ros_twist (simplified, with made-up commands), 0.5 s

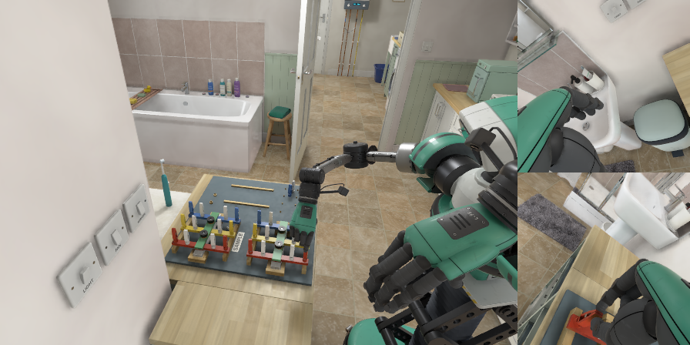R 490 -93 110, 3 4 -100, 34 94 5, 2, tips 15 35 123, 16 58 126, 7 45 63, -10 42 56, -22 42 51. L 472 346 483, 0 0 -100, -100 0 0, 96, tips 15 12 123, 21 -106 124, 4 -106 125, -13 -107 122, -28 -104 102. Base. Camera 707 603 831, -8 -84 -53, -100 9 1

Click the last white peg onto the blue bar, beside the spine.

right_twist: {linear: {x: -0.014, y: -0.144, z: 0.128}, angular: {x: 0.00, y: 0.03, z: -0.64}}
right_gripper: {position: 0.011}
right_thumb: {thumb_x: 0.000, thumb_y: -0.011, thumb_z: 0.001}
right_index: {index_x: -0.002, index_y: 0.014, index_z: -0.002}
right_middle: {middle_x: 0.000, middle_y: -0.001, middle_z: 0.013}
right_ring: {ring_x: 0.000, ring_y: -0.004, ring_z: 0.011}
right_little: {little_x: 0.002, little_y: -0.005, little_z: 0.014}
left_twist: {linear: {x: 0.000, y: 0.000, z: 0.000}, angular: {x: 0.00, y: 0.00, z: 0.00}}
left_gripper: {position: 0.096}
left_thumb: {thumb_x: 0.000, thumb_y: 0.000, thumb_z: 0.000}
left_index: {index_x: 0.000, index_y: 0.000, index_z: 0.000}
left_middle: {middle_x: 0.000, middle_y: 0.000, middle_z: 0.000}
left_ring: {ring_x: 0.000, ring_y: 0.000, ring_z: 0.000}
left_little: {little_x: 0.000, little_y: 0.000, little_z: 0.000}
cmd_vel: {linear: {x: 0.000, y: 0.000}, angular: {z: 0.000}}
